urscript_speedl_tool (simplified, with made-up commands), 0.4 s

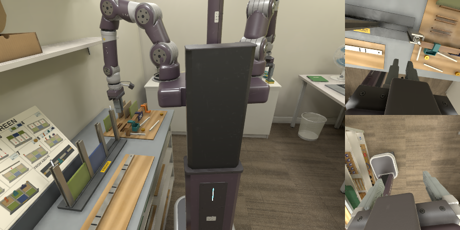R 502 350 1076, 0 100 0, 100 0 0, 94. L -317 442 933, 0 100 -1, 18 1 98, 20. Base. Camera 683, -2 47 88, 100 5 0

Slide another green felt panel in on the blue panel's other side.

right: speedl(in_tool([0.001, 0.000, 0.000, 0.00, 0.00, 0.00]), a=5)
right: rq_move(0)
left: speedl(in_tool([0.050, 0.281, 0.059, 0.01, 0.02, 1.33]), a=5)
left: rq_move(200)
set_base([0.000, 0.000, 0.000])
